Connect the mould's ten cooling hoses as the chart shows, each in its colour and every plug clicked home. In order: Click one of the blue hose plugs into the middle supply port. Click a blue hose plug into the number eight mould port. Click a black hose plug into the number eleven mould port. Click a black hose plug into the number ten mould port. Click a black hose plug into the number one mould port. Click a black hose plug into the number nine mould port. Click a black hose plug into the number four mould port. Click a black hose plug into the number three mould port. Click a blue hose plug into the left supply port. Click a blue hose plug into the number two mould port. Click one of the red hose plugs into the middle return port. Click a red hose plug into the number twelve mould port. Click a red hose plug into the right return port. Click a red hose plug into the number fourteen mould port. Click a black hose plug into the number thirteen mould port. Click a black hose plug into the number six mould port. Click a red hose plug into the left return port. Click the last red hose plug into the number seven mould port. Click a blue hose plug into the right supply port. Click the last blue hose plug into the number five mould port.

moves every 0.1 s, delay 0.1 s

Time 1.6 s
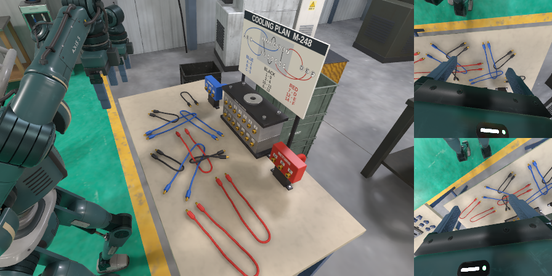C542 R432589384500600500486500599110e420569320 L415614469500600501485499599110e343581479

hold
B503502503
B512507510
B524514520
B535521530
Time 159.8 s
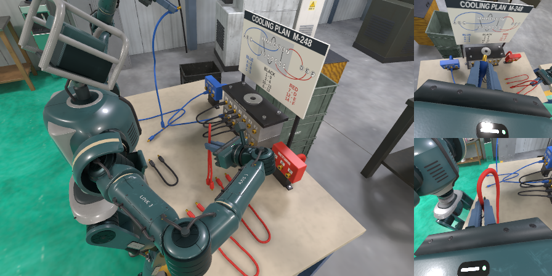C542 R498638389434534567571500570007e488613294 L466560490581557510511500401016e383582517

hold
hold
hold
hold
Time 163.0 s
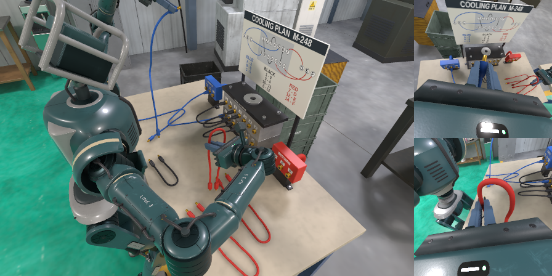C542 R498638389434534567571500570007e488613294 L466560490581557510511500401016e383582517

hold
hold
hold
hold
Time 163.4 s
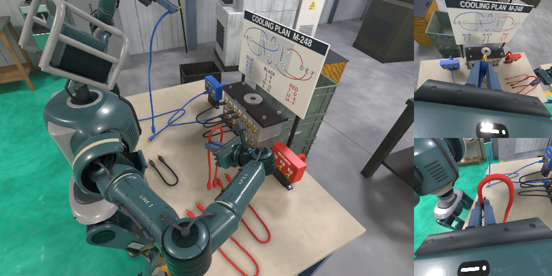C542 R498638389434534567571500570007e488613294 L466560490581557510511500401016e383582517

hold
hold
hold
hold
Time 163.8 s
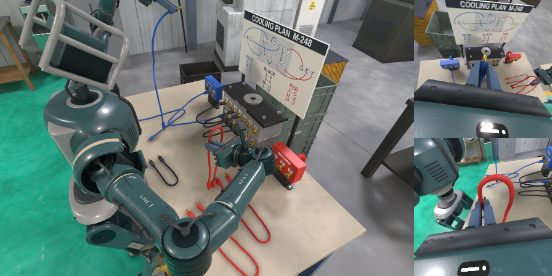C542 R498638389434534567571500570007e488613294 L466560490581557510511500401016e383582517

hold
hold
hold
hold
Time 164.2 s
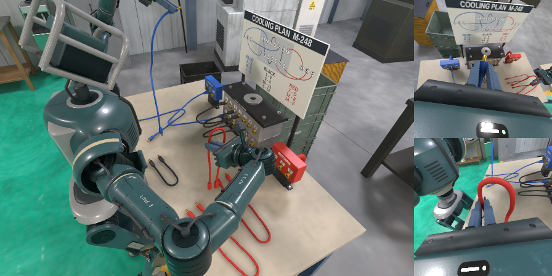C542 R498638389434534567571500570007e488613294 L466560490581557510511500401016e383582517

hold
hold
hold
hold
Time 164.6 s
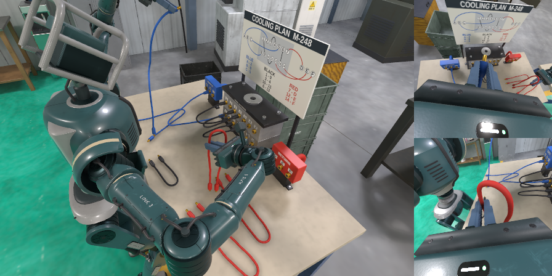C542 R498638389434534567571500570007e488613294 L466560490581557510511500401016e383582517

hold
hold
hold
hold
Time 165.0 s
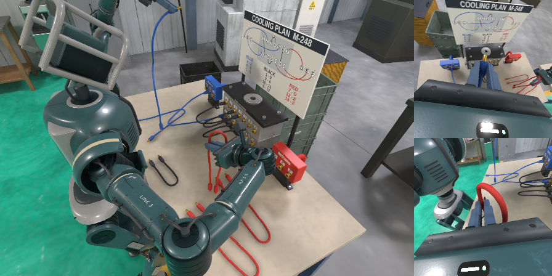C542 R498638389434534567571500570007e488613294 L466560490581557510511500401016e383582517

hold
hold
hold
hold
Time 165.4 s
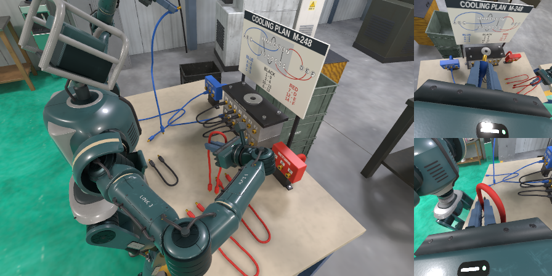C542 R498638389434534567571500570007e488613294 L466560490581557510511500401016e383582517

hold
hold
hold
hold
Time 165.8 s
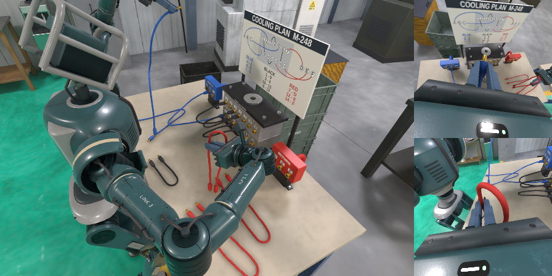C542 R498638389434534567571500570007e488613294 L466560490581557510511500401016e383582517

hold
hold
hold
hold
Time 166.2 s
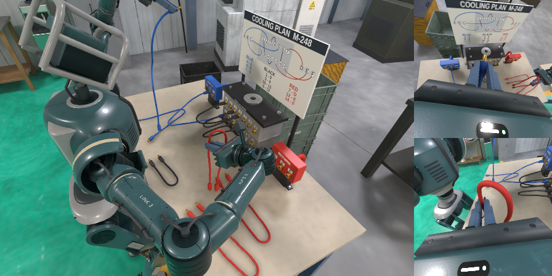C542 R498638389434534567571500570007e488613294 L466560490581557510511500401016e383582517

hold
hold
hold
hold
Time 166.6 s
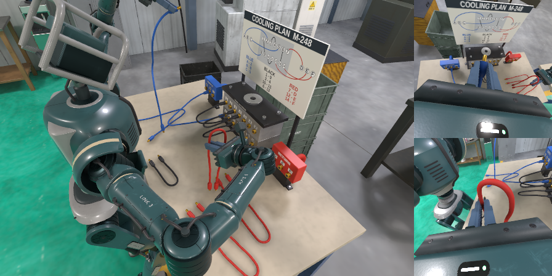C542 R498638389434534567571500570007e488613294 L466560490581557510511500401016e383582517

hold
hold
hold
hold
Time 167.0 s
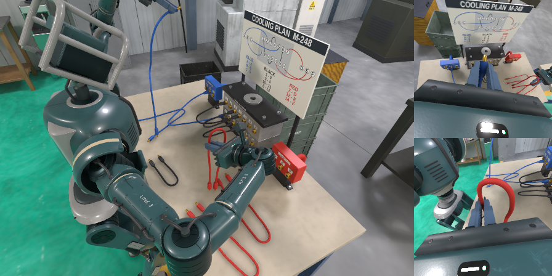C542 R498638389434534567571500570007e488613294 L466560490581557510511500401016e383582517

hold
hold
hold
hold
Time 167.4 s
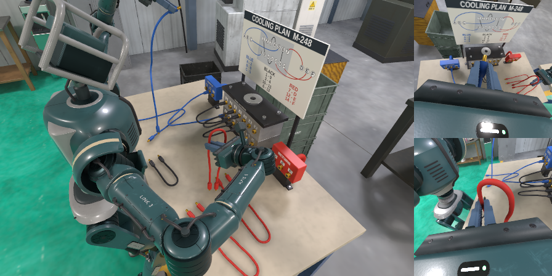C542 R498638389434534567571500570007e488613294 L466560490581557510511500401016e383582517

hold
hold
hold
hold
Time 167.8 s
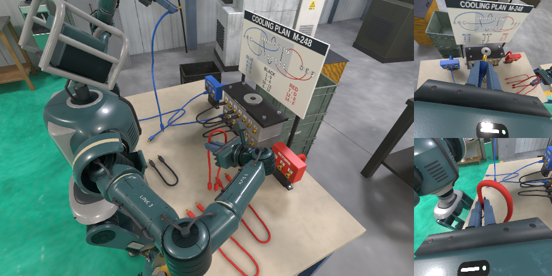C542 R498638389434534567571500570007e488613294 L466560490581557510511500401016e383582517

hold
hold
hold
hold
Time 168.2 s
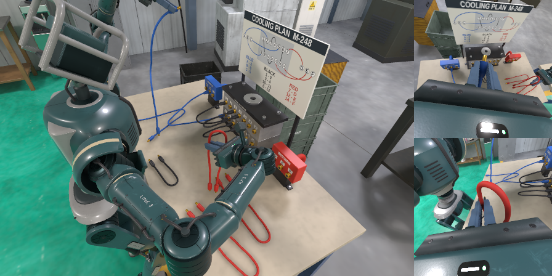C542 R498638389434534567571500570007e488613294 L466560490581557510511500401016e383582517

hold
hold
hold
hold
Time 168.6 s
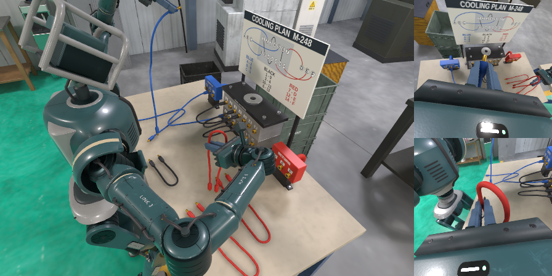C542 R498638389434534567571500570007e488613294 L466560490581557510511500401016e383582517

hold
R500499501
R500495502
R499492505499501499500
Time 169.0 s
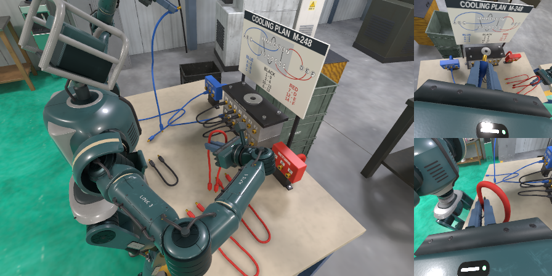C542 R498638389434534567571500570007e488613294 L466560490581557510511500401016e383582517

R499489510497504497500
R499489515494508496500e497489499
R498494520490512493500
R498499523486516491500
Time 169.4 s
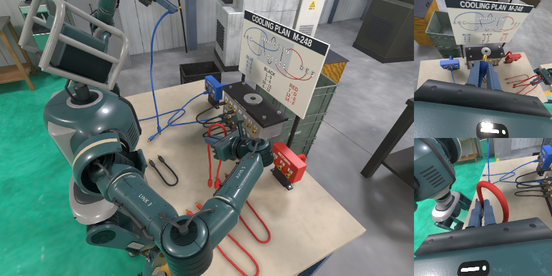C542 R498634393439539569575501566007e488611294 L466560490581557510511500401016e383582517

R499503524485519490500
R499504523484521490500
R499504523484522492500
R500502523485523495500e503472517
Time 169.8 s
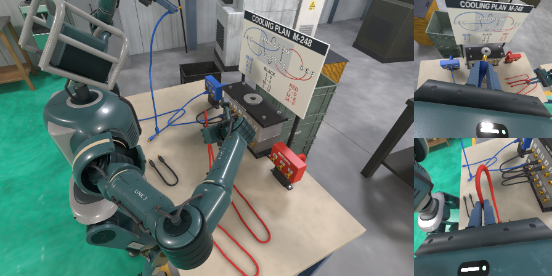C542 R497635404469564570592502540007e488600297 L466560489581557510511500401016e383582517

R501501523486524497500
R501499523486525498500e502462530
R500498523486525499500e500458536
R499499523486525500500e499460542
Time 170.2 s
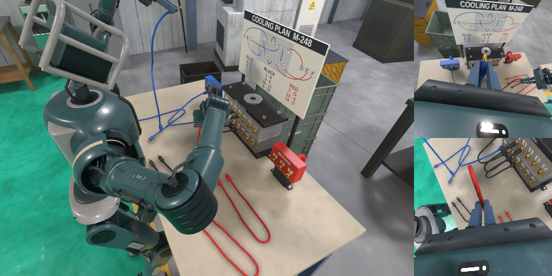C542 R497636413492578562599503510007e489589306 L467560489581557510511500401016e383582517

R499499522487526500500e495461546
R499500521488526501500e493466548
R498500520489526502500e493473547
R497502519490526504500e492478546
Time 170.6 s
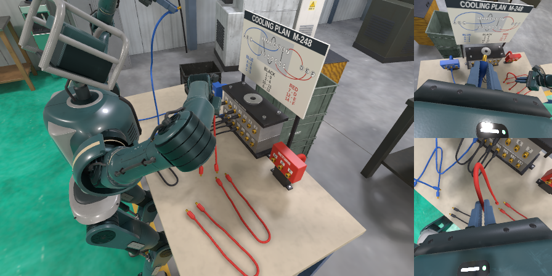C542 R497635423511589545596502472007e487572325 L466560490581557510511500401016e383582517

R497503518491527505500e489480546
R496503518493527506500e487483544
R496503518493526506500
R496503518493526506500
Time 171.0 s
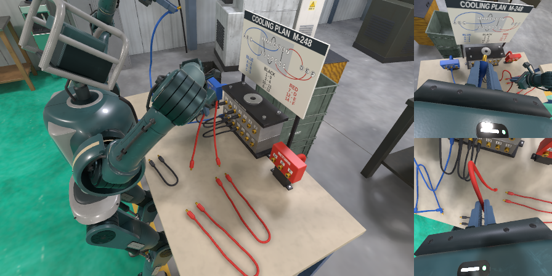C542 R495637432518595524575503434007e482562350 L466560490581557510512500401016e383582517

R495505517494526506500
R495507516495526506500
R497511514496526507500
R498514512497527507500
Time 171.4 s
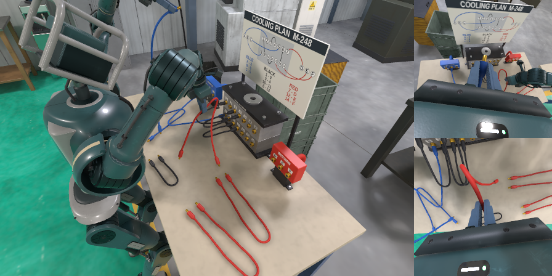C542 R494638438516598510548501412007e479562362 L466560490581557510512500401016e383582517

R498517511498527508500
R499519510498526508500
R500522509499526507500
R502525508500525507500
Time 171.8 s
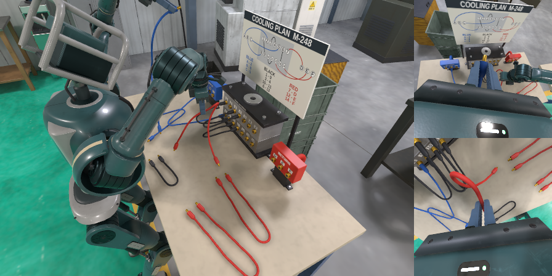C542 R493646443506600501510501400007e479566373 L466560490581557510511500401016e383582517

R504532505501524507500e518521510
R507539502501522506500e526527505
R510542500501518505500e528530501
R513543498501514504500e527531499
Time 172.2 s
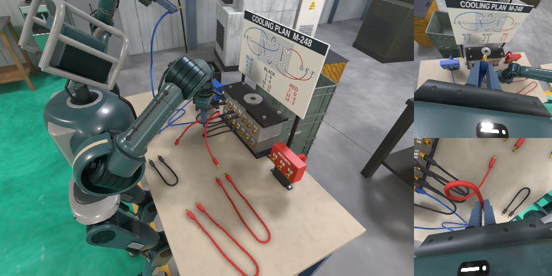C542 R495661446496600501471500404007e489577378 L466560490581557510511500401016e383582517

R515541495501509503500e526532496
R516539493e522530495
R516537493501501501500e521532494
R517536493e518531494
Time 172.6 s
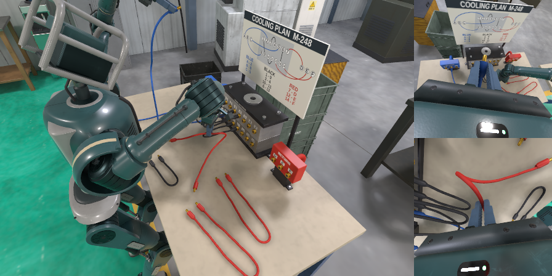C542 R502679443492600503461499408007e499591376 L466560490581557510511500401016e383582517

R518535493e517533493
R517535493e514532495
R517534493e511529495
R515531493e510530495
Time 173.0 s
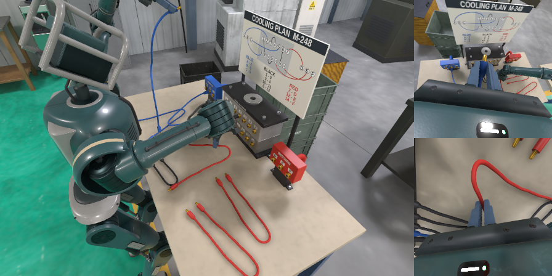C542 R509692441492600503460499408007e504602375 L466560490581557510511500401016e383582517

R512526494e507524496
R509521496e503515499
R505513498
R502507499
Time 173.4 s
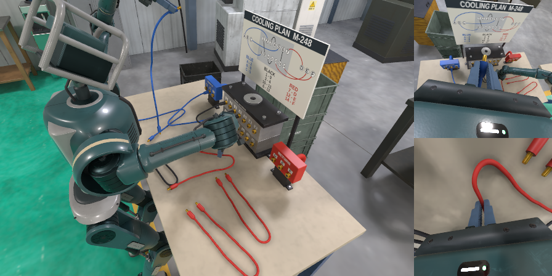C542 R514705438492600503460500408007e507612373 L466560490581557510511500401016e383582517

R501503500500500500500
hold
hold
hold
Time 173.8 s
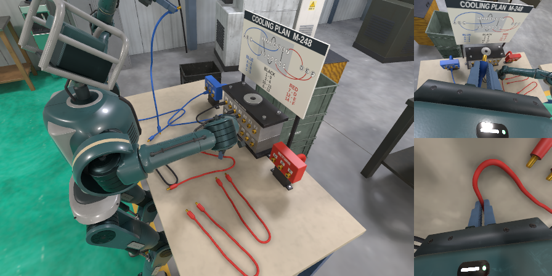C542 R515706438492600503460500408007e507613373 L466560490581557510511500401016e383582517

R500500500500500500524
hold
hold
hold
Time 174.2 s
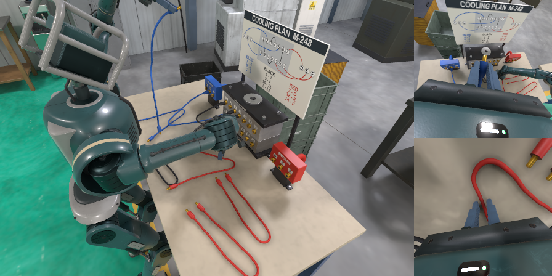C542 R515706438492600503460500408022e507613373 L466560490581557510511500401016e383582517

hold
hold
R500497500
R500492500
R500482500
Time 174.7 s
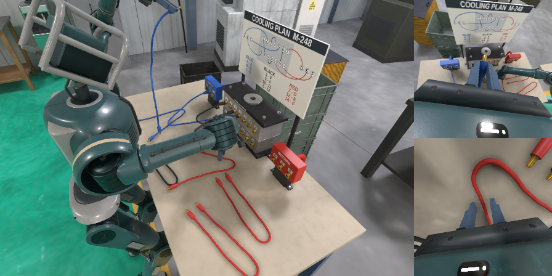C542 R515705438492600503460500408031e507612373 L466560490581557510511500401016e383582517

R500472499
R500463500
R500458500500501500500
R500456498500500500500
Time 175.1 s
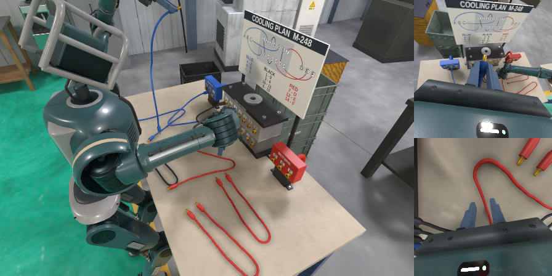C542 R515695438492600503460500408031e506606371 L466560490581557510511500401016e383582517

R502457495500499499500
R506459487500497497500
R511462477499495495500
R516468465498493493500
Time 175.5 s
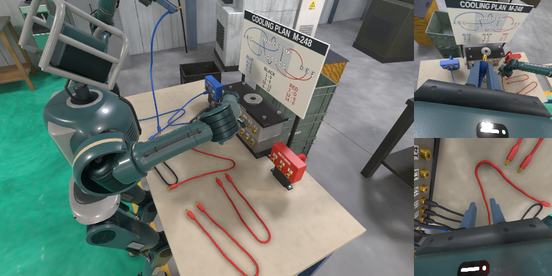C542 R516676435494600504462501408031e505596365 L466560490581557509511500401016e383582517

R520471456498491492500
R522475451498489491500
R524478447498488489500e491484451
R524482447498488489500e492495448
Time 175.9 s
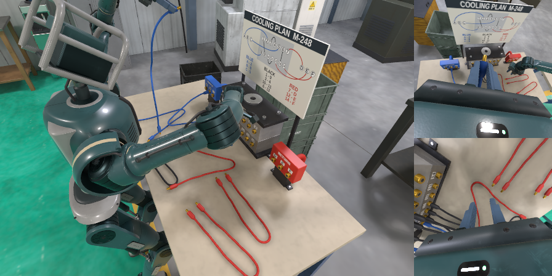C542 R523663418506600501474503403031e503588348 L466560490581557509511500401016e383582517

R525485446498488489500e493506445
R526490445498488489500e493517443
R526493445498488488500e489520444
R525497447498489489500e487525447
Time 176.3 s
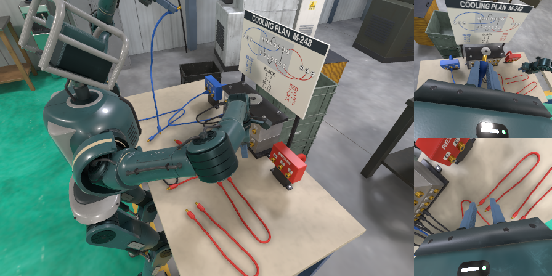C542 R535656392525597502495503400031e498592318 L466560490581557509511500401016e383582517

R522500453498490490500e486528453
R517501462498492492500
R512501474499494494500
R507500486499497497500
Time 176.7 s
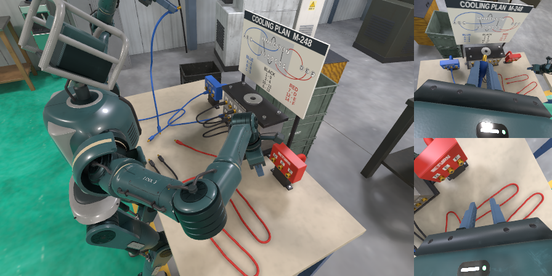C542 R543656374536593504508501400031e493600304 L466560489581557509511500401016e383582517

R503500495
R501500499
R500500500500500500500
hold
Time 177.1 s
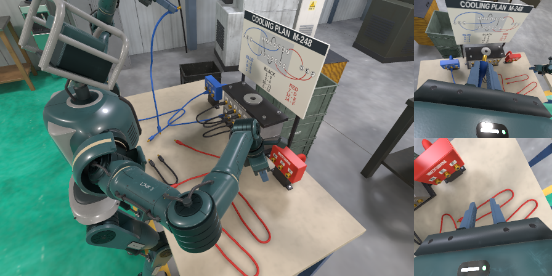C542 R545656370539592504511500401031e491602301 L466560490581557510511500401016e383582517

B499503500
B497509502
B493517503
B490524504
B489528505
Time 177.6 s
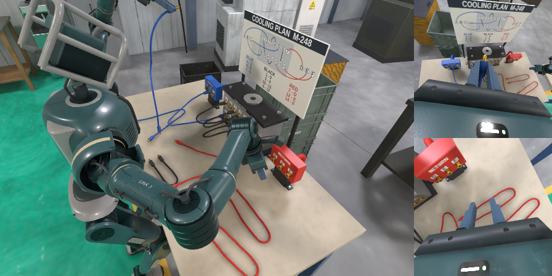C542 R542656374538592505511500401031e489602304 L464560492581558510512500401016e380582520

B489528505
B491523505
B494516503
hold
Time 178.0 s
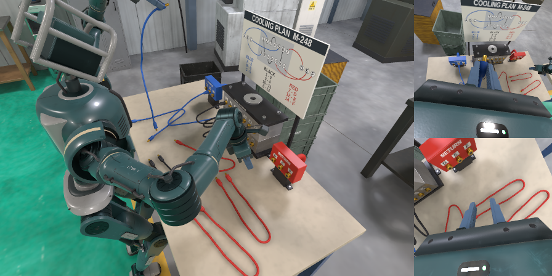C542 R533656385539592505513500401031e482602314 L453560502581557511513500401016e369582528

hold
hold
hold
hold
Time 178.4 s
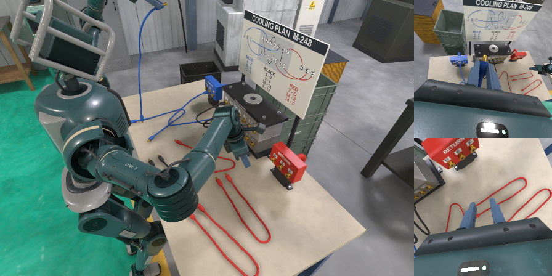C542 R532656386539592505513500401031e480602315 L452560503581557511513500401016e368582529

hold
hold
hold
hold
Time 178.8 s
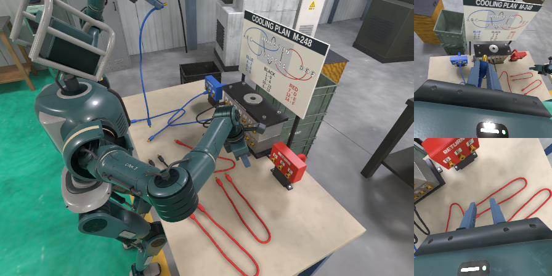C542 R532656386539592505513500401031e480602315 L452560503581557511513500401016e368582529

hold
hold
L501506502
L502514506500499501500
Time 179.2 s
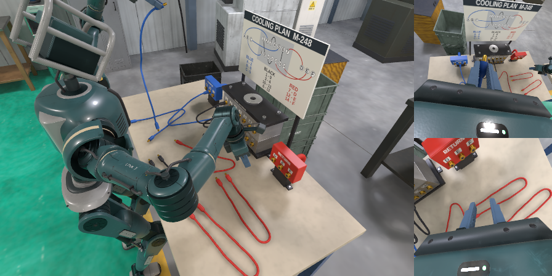C542 R532656386539592505513500401031e480602315 L452560503581557511513500401016e368582529

L503526512499498502500
L504537516499497503500
L506547520499496504500
L507553522498496505500
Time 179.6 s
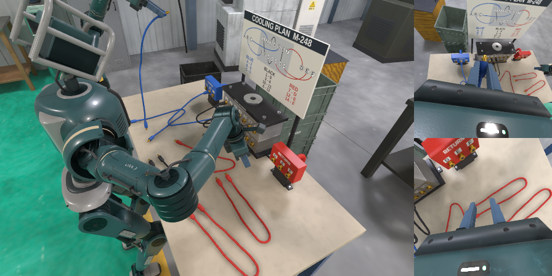C542 R532656386539592505513500401031e480602315 L453573508579560514517500401016e365591534

L507555523498496505500e487525509
L507555523499496504500
L506555522499496504500
L507555522498496505500
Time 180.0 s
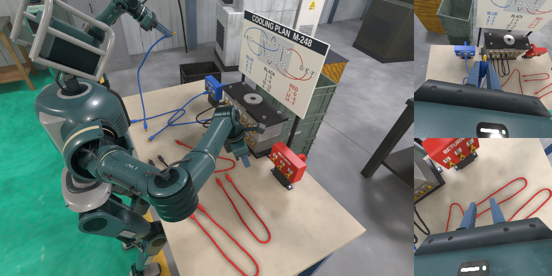C542 R532656386539592505513500401031e480602315 L456594517574565517523499403016e361599537

L507555523498496505500
L507555523498496504500
L507555522499496504500
L507555522499495504500e495514502
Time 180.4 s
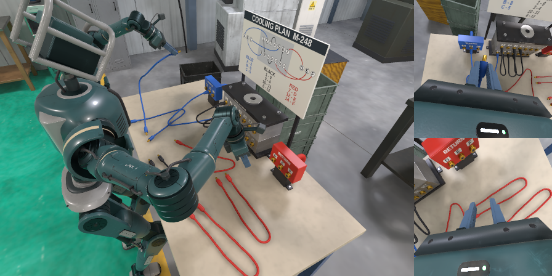C542 R532656386539592505513500401031e480602315 L459618527569570519529499404016e357609539

L507554522498495504500e497509501
L507554522498496504500
L507555522499496504500
L507556522499496505500
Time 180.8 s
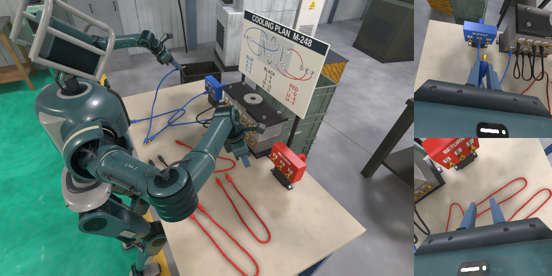C542 R532656386539592505513500401031e480602315 L462642537563574522535499406016e357614539

L507555522498496504500
L508553522498496504500
L509549521499496504500e517505503
L512543519499496503500e522501502
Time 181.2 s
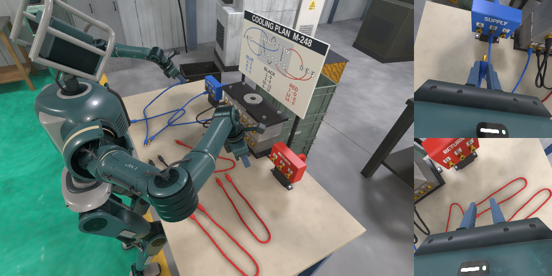C542 R532656386539592505513500401031e480601315 L466668548555580525542499409016e363618541

L515532516e522502502
L519521515500499501500e525502501
L522514513
L523509511
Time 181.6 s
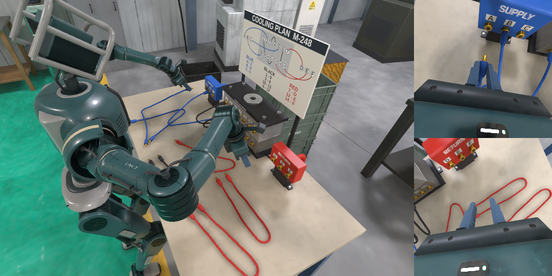C542 R532656386539592505513500401031e480602315 L473681555552581526544500410016e374619541

L521506510
L518505509
L513504506
L509502503
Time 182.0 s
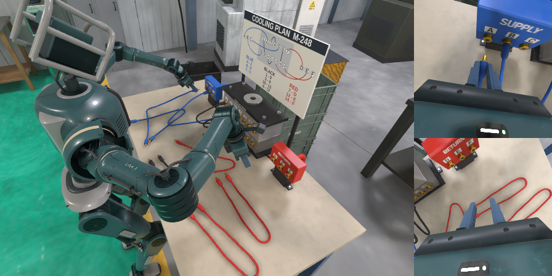C542 R532656386539592505513500401031e480602315 L481684559552581526544500410016e382620541

hold
L501500501
hold
hold
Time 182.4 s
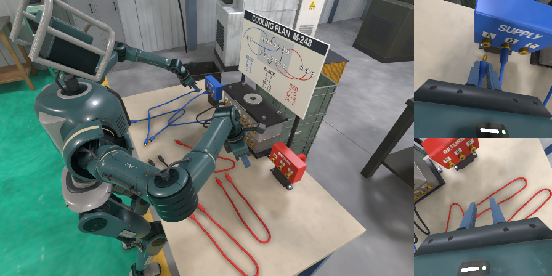C542 R532656386539592505513500401031e480602315 L483685560553581526544500410016e383620540

hold
L503500502
L506500504
L508501505
L509501505
